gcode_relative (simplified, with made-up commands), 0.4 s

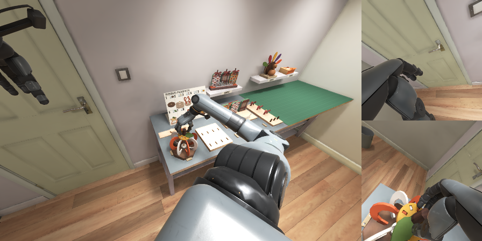R 389 -509 187, 0 -1 -100, 64 77 0, 34, tips 15 21 123, 26 71 125, 6 73 125, -13 41 60. L 588 -80 571, 0 0 -100, -100 0 0, 96, tips 17 13 122, 29 -106 123, 6 -107 125, -18 -107 121. Camera 100 -69 726, 44 -61 -65, -81 -59 0

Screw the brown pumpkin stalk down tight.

T1 G91 G1 X0.3 Y-0.2 Z-4.3 A0.0 B0.0 C9.0 S80.6
T1 M100 (thumb) 1.3 -15.7 -0.1
T1 M100 (index) 2.5 18.1 0.0
T1 M100 (middle) 0.0 17.5 -0.2
T1 M100 (ring) 0.2 -1.4 4.5
T2 G91 G1 X0.0 Y-0.1 Z0.0
